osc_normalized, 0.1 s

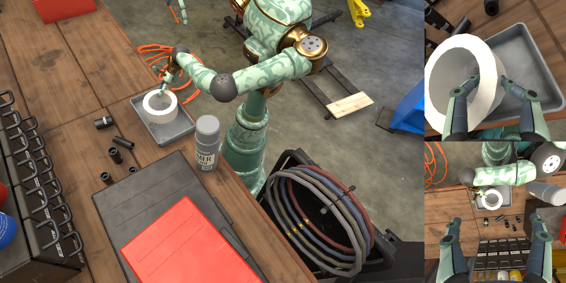R 356 -42 430, 0 0 -100, 0 100 0, 83, tips 0 -50 96, 0 49 97. L 426 -119 81, 67 11 -73, -26 -89 -37, 12, tips 0 8 93, 0 -15 97. Camera 615 538 815, -30 -43 -85, -86 51 4

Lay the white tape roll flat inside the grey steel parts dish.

[0.000, 0.000, 0.000, 0.000, 0.000, 0.000, -1.00, 0.000, 0.000, 0.000, 0.000, 0.000, 0.000, 0.002, 0.001, -0.054, 0.000, 0.000, 0.000, 1.00, 0.000, 0.000, 0.000, 0.000, 0.000, 0.000]
